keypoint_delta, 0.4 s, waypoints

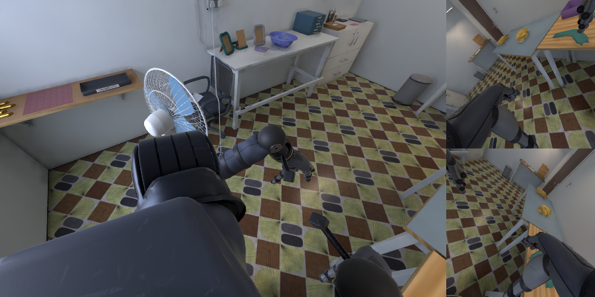R 289 507 68, 0 100 0, 93 0 36, 96, tips 15 -12 123, 21 106 124, 4 106 125, -13 107 122, -28 104 102. L 232 527 321, 0 100 0, -99 0 -11, 96, tips 15 12 123, 21 -106 124, 4 -106 125, -13 -107 122, -28 -104 102. Base. Head 69 49. Camera 1520, 0 75 66, 100 0 0

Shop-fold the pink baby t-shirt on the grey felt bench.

R500500499 L501500499 B500500377 E499500
